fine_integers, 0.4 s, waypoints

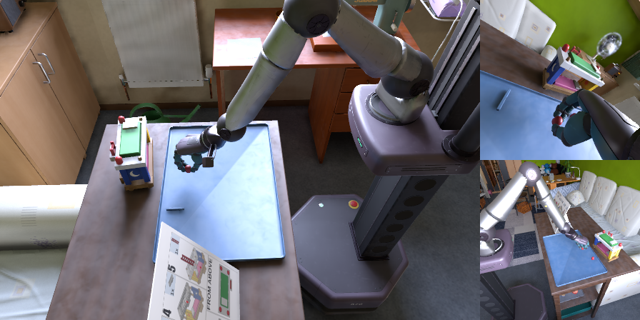R 624 36 53, 11 -2 -99, 95 -29 11, 10, tips 15 34 123, 23 60 125, 6 58 124, -10 40 60, -21 39 54. Base. Camera 478 681 872, -1 -63 -77, -100 2 -1
62437,3633,5286,24555,18223,1175,1017,1531,3353,12343,2332,5951,12491,579,5789,12439,-953,3972,5957,-2086,3911,5385,0,0,0

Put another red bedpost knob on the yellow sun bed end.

69400,-2886,13640,22083,17889,4378,0,1522,3518,12343,2347,5774,12403,596,5730,12444,-1047,4188,5730,-2086,4011,5185,-17,1,1
